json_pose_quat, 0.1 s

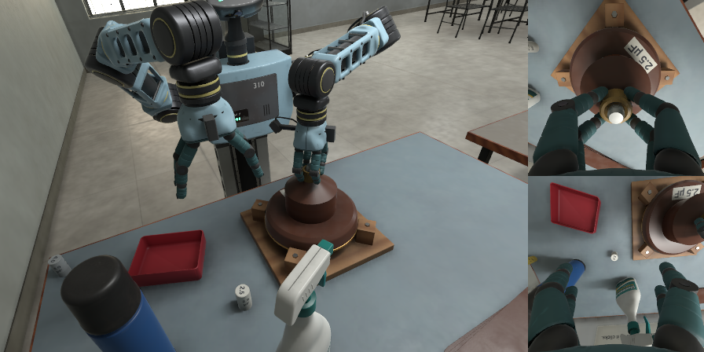R 543 -175 1178, 0 0 -100, 0 100 0, 112, tips 19 -66 131, 19 66 131, -19 66 131, -19 -66 131. L 463 40 1062, -1 0 -100, -75 66 1, 20, tips 19 18 130, 19 -18 130, -19 -17 130, -19 16 130. Base. Camera 958 -211 1459, -78 22 -58, 33 94 -9
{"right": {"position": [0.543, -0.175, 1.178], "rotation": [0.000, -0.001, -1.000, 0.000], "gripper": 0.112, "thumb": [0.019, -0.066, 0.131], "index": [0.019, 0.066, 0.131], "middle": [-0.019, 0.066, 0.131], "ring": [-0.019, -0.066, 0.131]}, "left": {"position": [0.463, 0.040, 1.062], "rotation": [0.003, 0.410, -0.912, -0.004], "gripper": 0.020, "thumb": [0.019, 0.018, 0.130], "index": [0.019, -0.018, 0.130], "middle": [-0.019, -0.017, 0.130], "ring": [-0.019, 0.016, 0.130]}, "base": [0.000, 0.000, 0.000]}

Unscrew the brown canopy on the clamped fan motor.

{"right": {"position": [0.542, -0.174, 1.178]}, "left": {"rotation": [0.004, 0.544, -0.839, -0.004], "gripper": 0.004, "thumb": [0.019, 0.001, 0.123], "index": [0.019, 0.007, 0.119], "middle": [-0.019, 0.007, 0.119], "ring": [-0.019, -0.006, 0.120]}}
